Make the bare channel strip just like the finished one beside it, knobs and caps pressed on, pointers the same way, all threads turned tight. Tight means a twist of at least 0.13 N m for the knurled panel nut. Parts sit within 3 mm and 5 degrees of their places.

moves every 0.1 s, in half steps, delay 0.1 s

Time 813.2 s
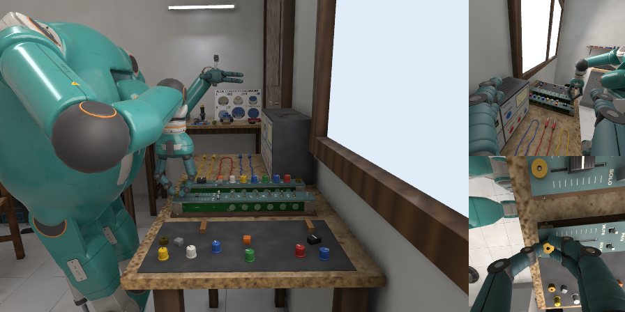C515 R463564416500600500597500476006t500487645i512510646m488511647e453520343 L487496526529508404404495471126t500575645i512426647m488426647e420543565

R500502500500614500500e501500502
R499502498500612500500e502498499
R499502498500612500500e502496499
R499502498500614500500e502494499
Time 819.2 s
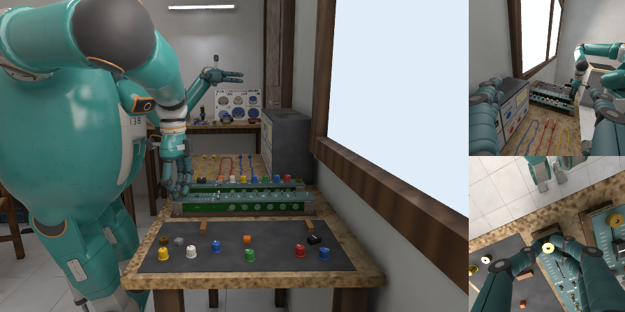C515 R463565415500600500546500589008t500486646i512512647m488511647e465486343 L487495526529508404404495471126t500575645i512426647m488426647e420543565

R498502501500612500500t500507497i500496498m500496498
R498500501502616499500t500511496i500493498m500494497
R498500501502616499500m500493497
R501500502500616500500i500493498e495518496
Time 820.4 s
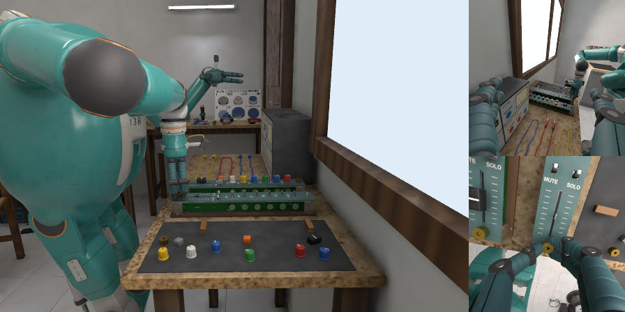C515 R463565416499600500518500402006t500487646i512511646m488510646e461499341 L487496526529508405404495471126t500575645i512426647m488426647e420543565

R503502496500616500500
R503502496500616500500
R503500496500616500500
R502500495500618500500e491520500
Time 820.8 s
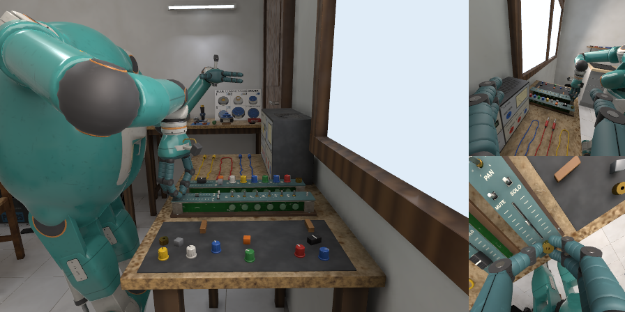C515 R463565416500600501429500430006t500487646i512510646m488510646e458506341 L487496526529508405404495471126t500575645i512426647m488426647e420543565

R500502496498618501500
R500502496498616501500
R499502494500616500500
R499502494500616500500
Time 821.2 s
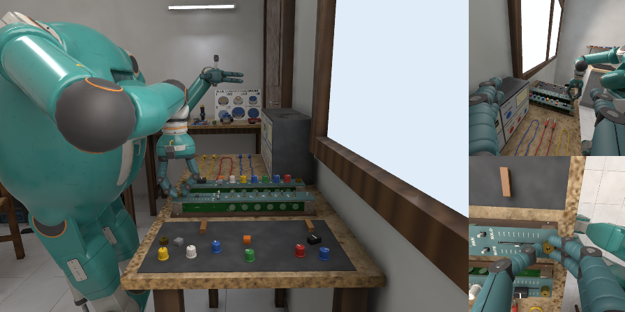C515 R463565416500600500400500509006t500487645i512510646m488510646e456512341 L487496526529507404404495471126t500575645i512426647m488426647e420543565

R497502495498616501500
R497502495498616501500
R497502495500616500500
R495502496500610500500e484526504
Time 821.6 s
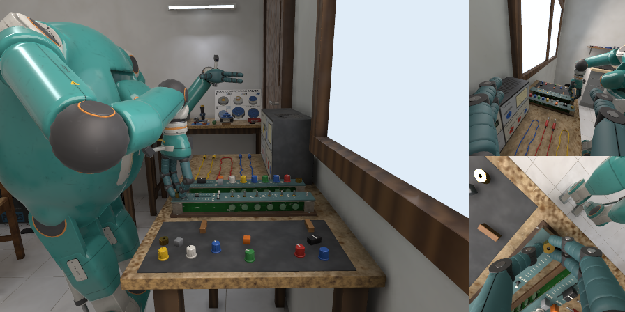C515 R463565415500600500443500582006t500488645i512511647m488511647e453519342 L487496526529508404404495471126t500575645i512426647m488426647e420543565

R496502497498568501500
R496502497498524501500
hold
hold
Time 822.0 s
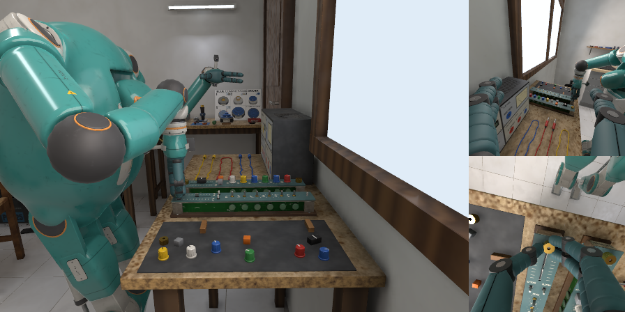C515 R463565415500600500471500596006t500488645i512511647m488511647e452521342 L487496526529508404404495471126t500575645i512426647m488426647e420543565

R499500498500492500500t500507497i500495498m500494498
R499498498500480500500t500502499i500498499m500498499
R499496498498442501500t500499500i500501500m500501500
R500496500498404501500t500498500i500501500m500502500
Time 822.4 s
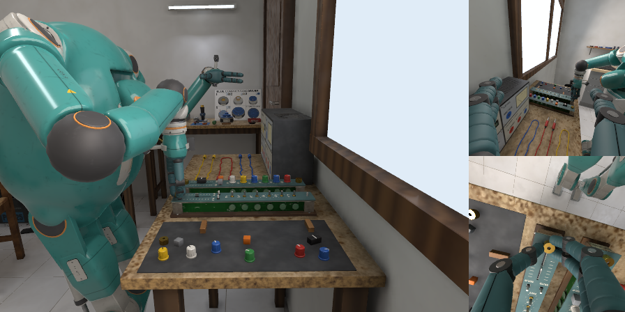C515 R463565415500600500460500592007t500488645i512512647m488512647e452520342 L487496526529508404404495471126t500575645i512426647m488426647e420543565

R498498501500384500500t500497500i500502500m500503500
R498500501500382500500t500496500i500503500m500504500
R500500500498384501500t500495500i500504500m500505500
R501500502500384500500t500496500
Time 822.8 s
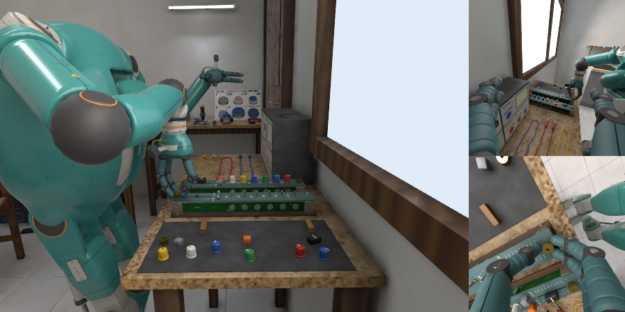C515 R463565415500600500405500532014t500484645i512515647m488516647e455514341 L487495526529508404404495471126t500575645i512426647m488426647e420543565

R499500503501382502500t500498500
R499498503500382500500
R501498502500384500500e513466500
R498500501498384501500
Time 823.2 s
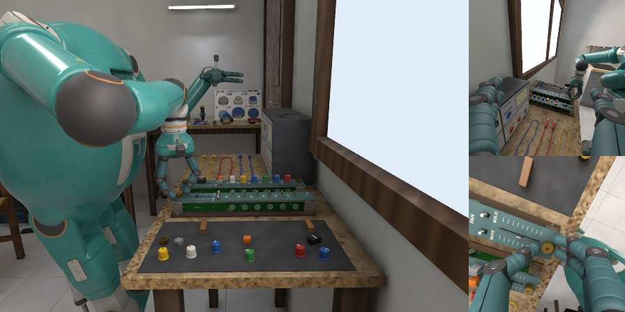C515 R463565416500600500415500447020t500481646i512518647m488519647e458508341 L487495526529508404404495471126t500575645i512426647m488426647e420543565

R498500501500384500500m500499500
R498500501500384500500
R500500500500384500500
R498500501500384500500
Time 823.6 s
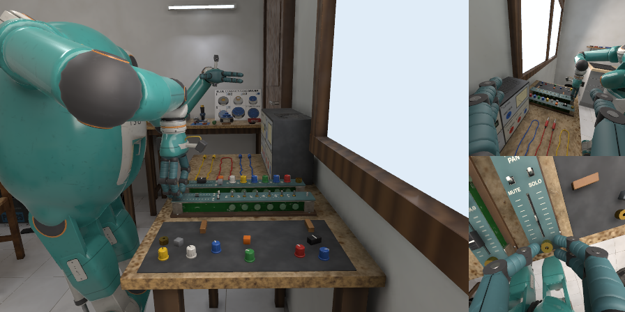C515 R463565416500600500496500400020t500481646i512518647m488518647e460501341 L487496526529508404404495471126t500575645i512426647m488426647e420543565

R498500501500382500500
R498500501498382501500e511470503
R499500498498384501500
R499498498500384500500
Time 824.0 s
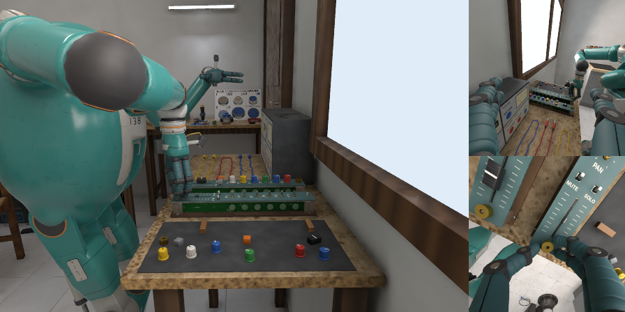C515 R463565416500600499574500433020t500481646i512518647m488518647e462495341 L487495526529507404404495471126t500575645i512426647m488426647e420543565

R499500498500384500500
R500500500500384500500
R502500499500384500500
R502500499500384500500e508474502
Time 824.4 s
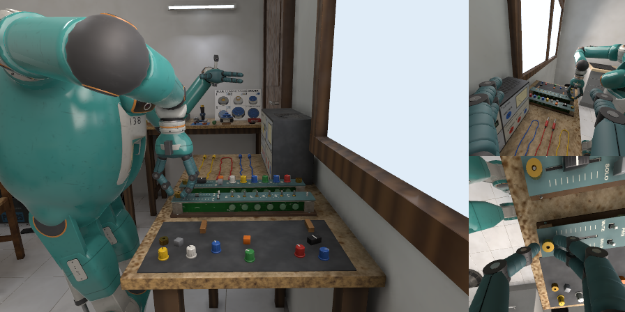C515 R463565415500600500599500514020t500481646i512518647m488518647e463491342 L487496526529508404404495471126t500575645i512426647m488426647e420543565

R501500497498384501500
R502502499498382501500
R502502499500382500500
R500504500500392500500
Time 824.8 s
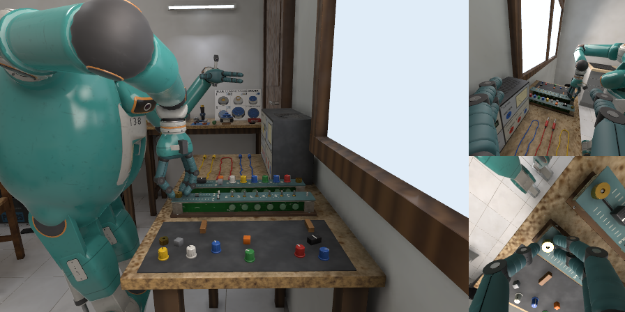C515 R463565415500600500553500585020t500481646i512518647m488518647e465486343 L487495526529508405404495471126t500575645i512426647m488426647e420543565

R500502500500432500500
R500500500500474500500
hold
hold
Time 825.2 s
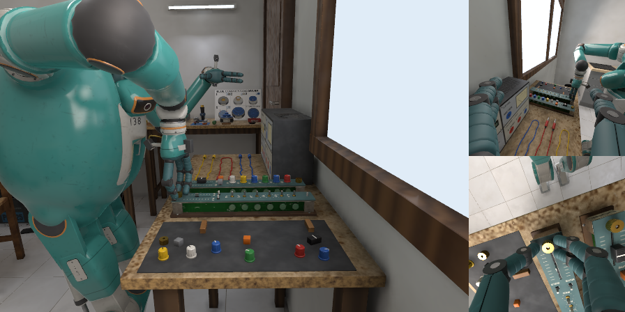C515 R463565415500600500525500597019t500481646i512518647m488518647e465485343 L487496526529508404404495471126t500575645i512426647m488426647e420543565

Rt500504500i500495500m500495500
R500500500500502500500t500505500i500494500m500494500
R500500500500510500500t500505500i500494500m500494500
R500500500500522500500t500505500i500494500m500494500
R498500501500558500500t500505500i500494500m500494500e497506499
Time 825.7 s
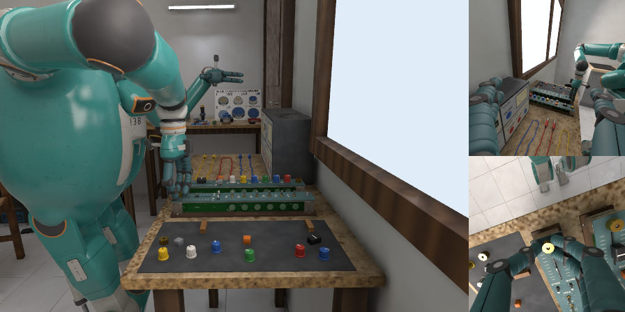C515 R463565415500600500530500595010t500485646i512513647m488512647e465486343 L487496526529508404404495471126t500575645i512426647m488426647e420543565

R498502501500596500500t500502499i500497499m500497499
R498502501500612500500t500506497i500496497m500495497
R497502499500616500500t500510495i500493496m500493496
R498502501502616499500m500492496
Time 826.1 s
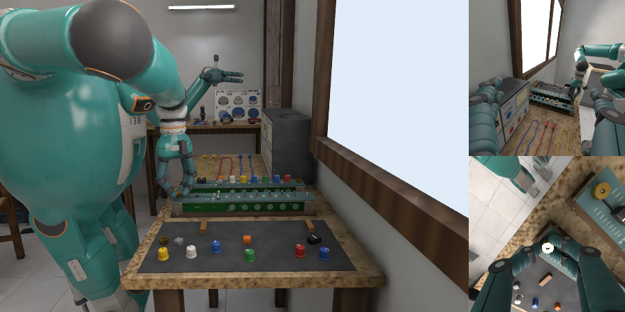C515 R463565415500600499584501554007t500486646i512511647m488511647e464490342 L487496526529508404404495471126t500575645i512426647m488426647e420543565

R500500500502616499500i500492497e495518496
R500500500502616499500t500507497i500494498m500494498
R501500502500616500500m500495498
R501500502500616500500
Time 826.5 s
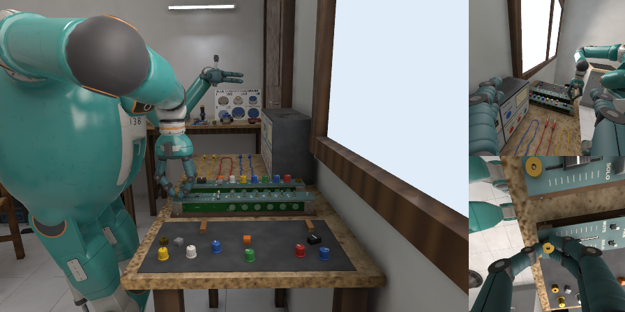C515 R462565416500600500596500471006t500487645i512511647m488510646e463495341 L487496526529508405404495471126t500575645i512426647m488426647e420543565

R502500499500618500500t500508497m500494498
R502500499502616499500t500506497i500495498m500496498e492518498
R502500499502616499500t500507497m500496498
R502500499500616500500t500508497i500494498m500495498
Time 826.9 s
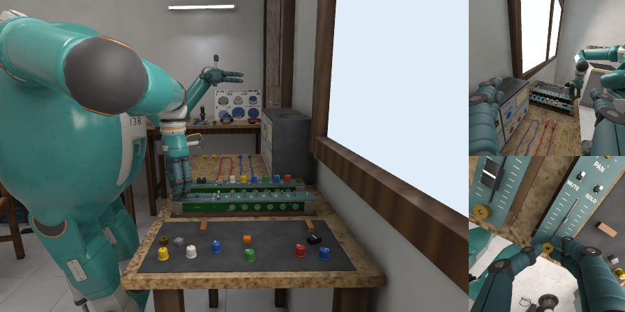C515 R463565416500600500539500408007t500486645i512511647m488510646e461499341 L487495526529507404404495471126t500575645i512426647m488426647e420543565

R502500499500616500500t500507497i500496498m500496498
R501500497500616500500t500508497i500495498
R501500497500616500500m500496499
R501500497500618500500t500509497
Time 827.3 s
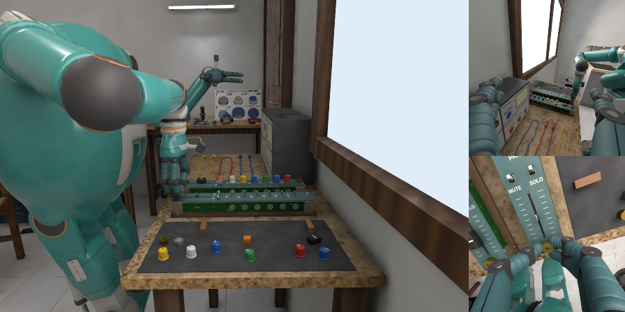C515 R463565416500600500455500411007t500486645i512510646m488510646e459506341 L487496526529508404404495471126t500575645i512426647m488426647e420543565

R501500497500616500500t500510496i500494498m500495498e488520499
R500500496500616500500t500511496m500494498
R500500496500616500500
R500502496500616500500
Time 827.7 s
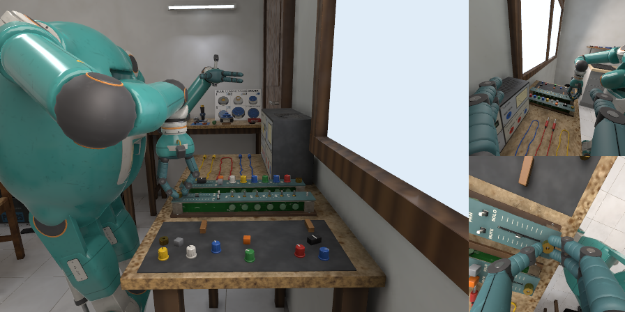C515 R463565416500600500403500477006t500486645i512510646m488510647e456511341 L487495526529507404404495471126t500575645i512426647m488426647e420543565

R499500494500616500500
R497500495500618500500
R497502495500616500500
R495502496500616500500e487530505
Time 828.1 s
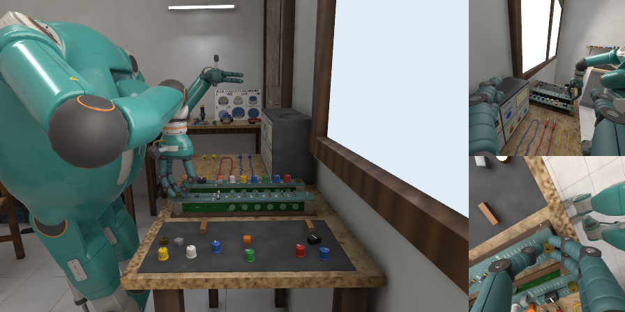C515 R463565416500600500420500560006t500487645i512510647m488511647e452518342 L487496526529507404404495471126t500575645i512426647m488426647e420543565

R495502496500608500500
R496502497498568501500
hold
hold
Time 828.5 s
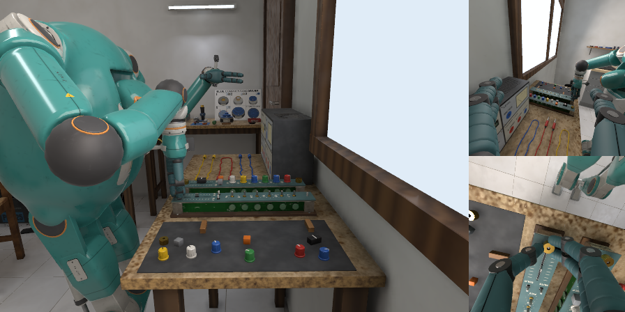C515 R463565415500600500470500595006t500488645i512510647m488511647e451523343 L487496526529508404404495471126t500575645i512426647m488426647e420543565

hold
R498500496500494500500t500504498i500497498m500496498
R498498496500480500500t500499500i500499500m500500501
R499496498498442501500t500498500i500501500m500501500
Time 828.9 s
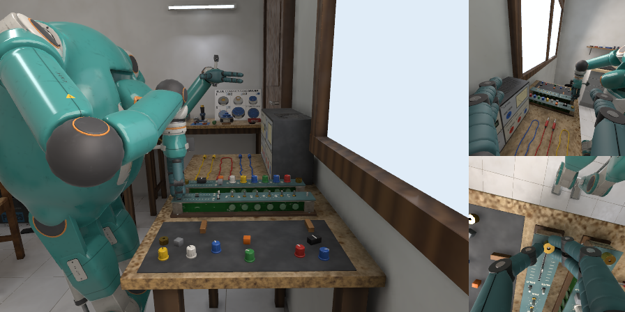C515 R463565415500600500468500595007t500488645i512511647m488512647e451522342 L487496526529508404404495471126t500575645i512426647m488426647e420543565

R500496500498404501500t500497500i500502500m500503500
R500498500498384501500t500496500i500503499m500503499
R500500500500380500500t500495500i500506499m500505499
R499500503500382500500i500505500m500504499
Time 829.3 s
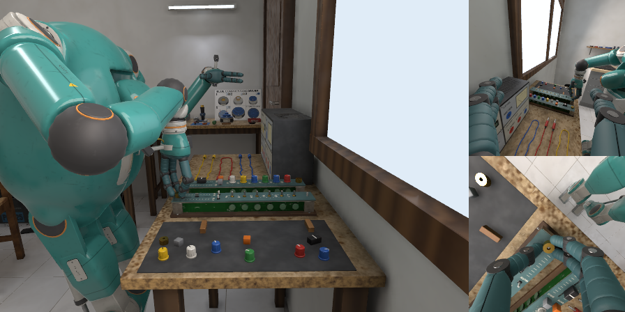C515 R463565415500600500414500551014t500484645i512514647m488516647e454515341 L487495526529508404404495471126t500575645i512426647m488426647e420543565

R499500503500384500500t500498500
R501498502500384500500m500501500
R499498503498384501500
R499500503498384501500m500499500e516466500
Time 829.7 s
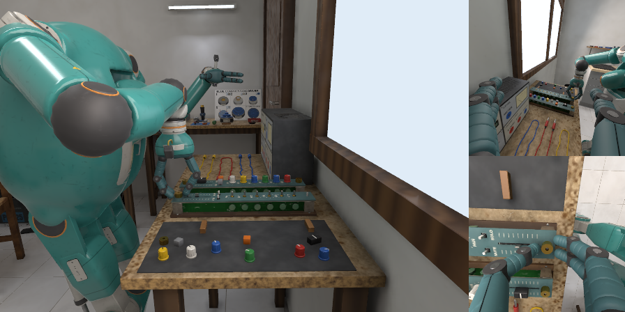C515 R463564415500600500405500468020t500481645i512518647m488519647e457509341 L487495526529508404404495471126t500575645i512426647m488426647e420543565

R501500502500384500500
R500500500500382500500
R498500501500382500500
R498500501500384500500
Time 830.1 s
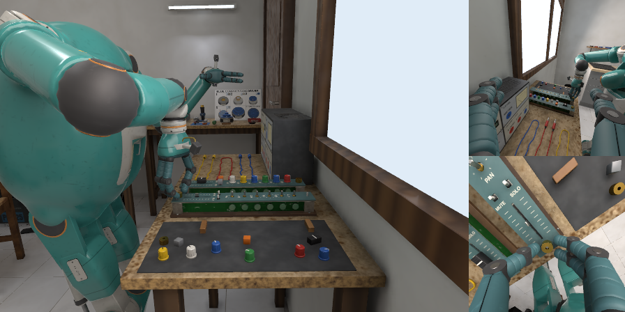C515 R463565416500600500465500406020t500481645i512518647m488518646e460503341 L487496526529508404404495471126t500575645i512426647m488426647e420543565

R498500501498384501500
R498500501498384501500
R498500501500384500500
R499498498500384500500e507470501
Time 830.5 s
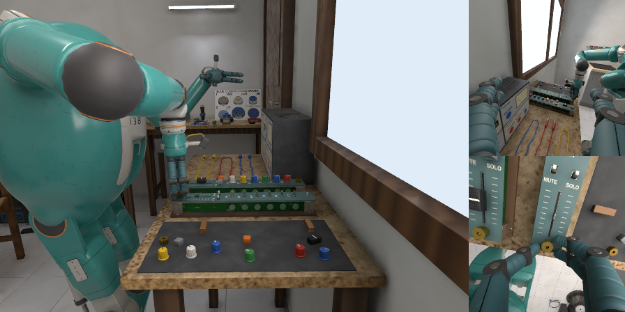C515 R463565416500600500548500412020t500481645i512518647m488518646e461498341 L487496526529508404404495471126t500575645i512426647m488426647e420543565

R499498498498382501500
R499500498498384501500
R499502498500384500500
R502500499500384500500
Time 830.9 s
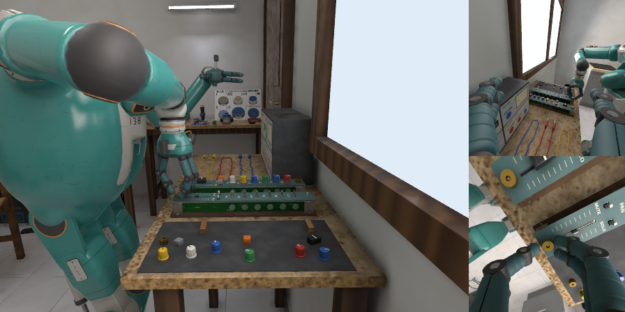C515 R462565415500600499596500470020t500481645i512518647m488518646e463494342 L487495526529508404404495471126t500575645i512426647m488426647e420543565

R502500499500384500500
R502500499500384500500e507474505
R500502500498382501500
R502502499498382501500
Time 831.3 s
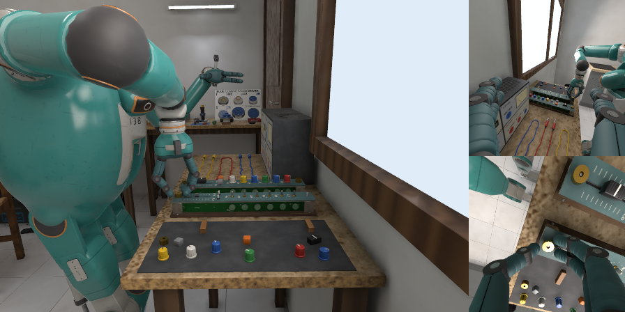C515 R463565415500600500578500563020t500481645i512518647m488518646e464488342 L487496526529508404404495471126t500575645i512426647m488426647e420543565

R502502499500392500500
R501502497500432500500
R500502500
R500500500500496500500
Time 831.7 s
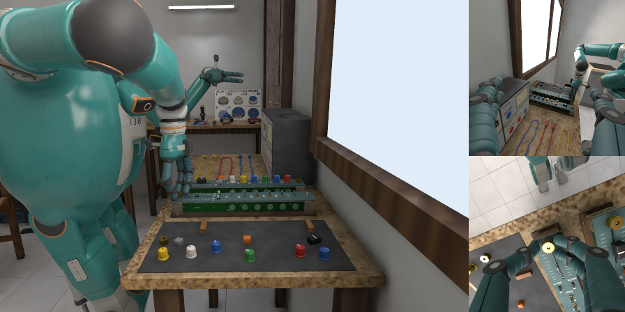C515 R463565415500600500527500596020t500481645i512518647m488518646e465486343 L487495526529508404404495471126t500575645i512426647m488426647e420543565

hold
hold
Rt500504500i500496500m500496500
R500502500500502500500t500505500i500495500m500495500
R500502500500508500500i500495500m500495500
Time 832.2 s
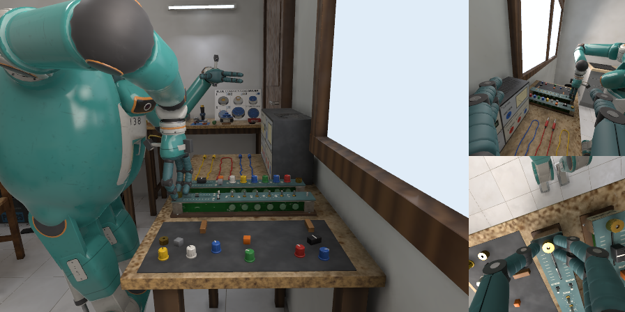C515 R463565415500600500525500597018t500482645i512518647m488517647e465486343 L487495526529508404404495471126t500575645i512426647m488426647e420543565

R498500501500522500500t500505500i500495500m500495500
R498500501500558500500t500505500i500495500m500495500
R498500501500594500500t500499500i500494500m500498500e497514499
R498500501500612500500t500502499i500498499m500498499
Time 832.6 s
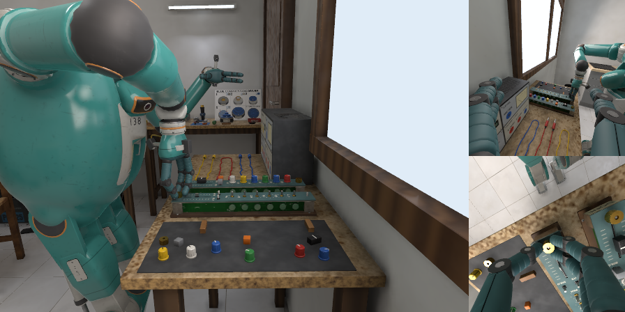C515 R463565415500600500554500584008t500487646i512512647m488512647e464488342 L487495526529508404404495471126t500575645i512426647m488426647e420543565

R498502501502616499500t500506497i500496498m500495498
R500502500502616499500t500511496i500495497m500492497
R500500500500618500500t500509496m500493497
R501500502500618500500e496518500
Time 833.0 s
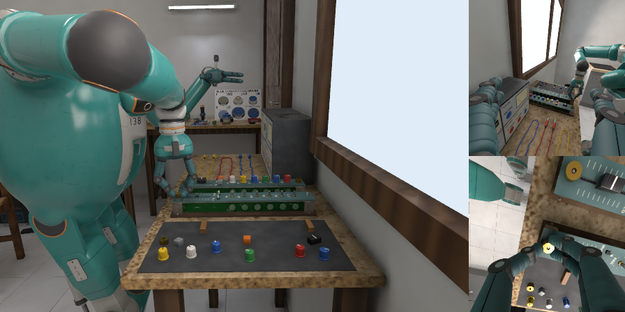C515 R462565415500600500599500514007t500487645i512511647m488511647e463493342 L487496526529508404404495471126t500575645i512426647m488426647e420543565

R501500502502616499500i500494497
R502500499502616499500t500509496m500493497
R502500499500616500500
R502500499500616500500
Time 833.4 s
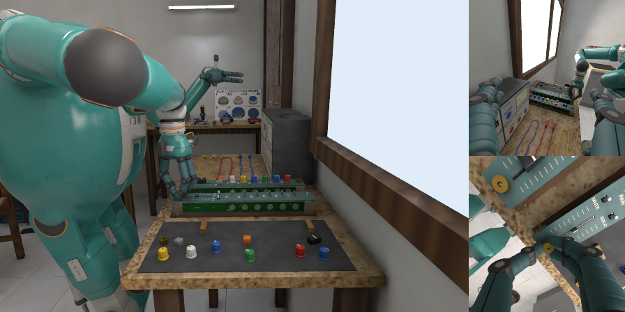C515 R462565416500600500574500433006t500487645i512510646m488511646e461498341 L487496526529507404404495471126t500575645i512426647m488426647e420543565

R502500499502616499500m500494498
R502500499502616499500e494520497
R501500497500616500500
R501500497500616500500
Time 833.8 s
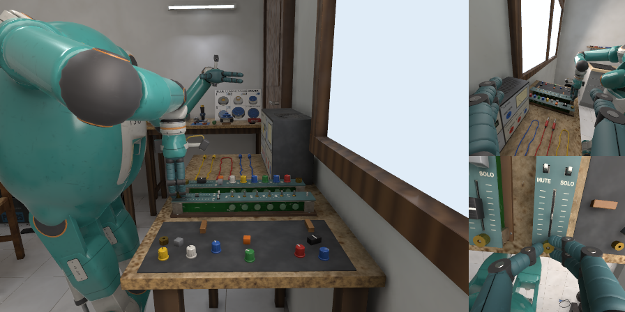C515 R463565416500600500497500400006t500487645i512510646m488511646e460503341 L487496526529508404404495471126t500575645i512426647m488426647e420543565

R501500497500616500500
R500500496500616500500
R500500496500616500500
R500500496500616500500
